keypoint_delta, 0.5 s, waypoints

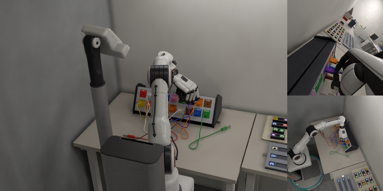R 175 1056 1715, -4 100 -6, 90 1 -44, 0, tips 23 61 152, 26 79 156, 9 64 89, -14 61 79, -31 60 72. Base. Camera 1178, -3 50 87, 100 7 0

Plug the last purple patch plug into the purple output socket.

R501503503499499499499499499t506522485i506468481m500499501r500500500l501500500 B502500501
